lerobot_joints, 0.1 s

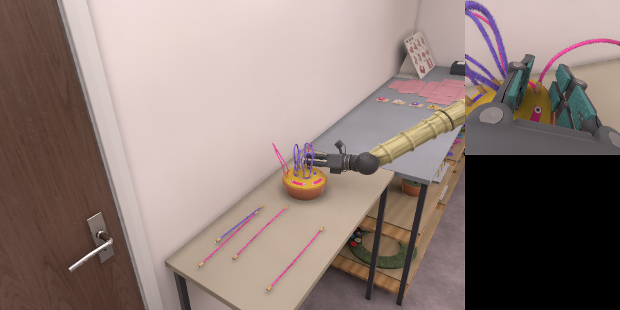R joints 56 59 91 104 -31 47 141, 854 -327 100, 98 3 -19, -7 -87 -50, 36. Torso joints 744. Base. Camera 282 864 847, 56 -68 -48, -79 -61 -8
{"j1.pos": 55.9, "j2.pos": 58.6, "j3.pos": 90.9, "j4.pos": 103.5, "j5.pos": -31.4, "j6.pos": 47.3, "j7.pos": 141.2, "grip.pos": 32, "t1.pos": 743.8, "forward.pos": 0.0, "left.pos": 0.0, "turn_left.pos": 0.0}

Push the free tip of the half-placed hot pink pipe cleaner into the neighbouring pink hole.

{"j1.pos": 55.9, "j2.pos": 60.1, "j3.pos": 90.7, "j4.pos": 106.1, "j5.pos": -30.2, "j6.pos": 47.7, "j7.pos": 141.3, "grip.pos": 32, "t1.pos": 744.1, "forward.pos": 0.0, "left.pos": 0.0, "turn_left.pos": 0.0}
